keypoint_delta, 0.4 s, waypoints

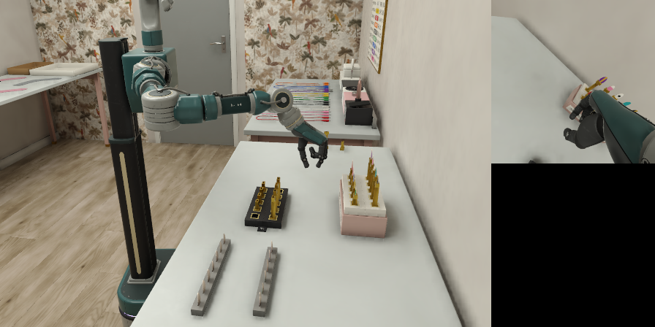R 192 468 1110, 1 100 -2, 100 -1 -6, 9, tips 15 29 125, 15 64 126, 6 44 74, -9 40 66, -22 39 59. Base. Camera 579, -1 39 92, 100 2 0

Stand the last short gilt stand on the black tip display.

R562506639502501506510499497t500500500i500500500m500500500r500500500l500500500 B500500500
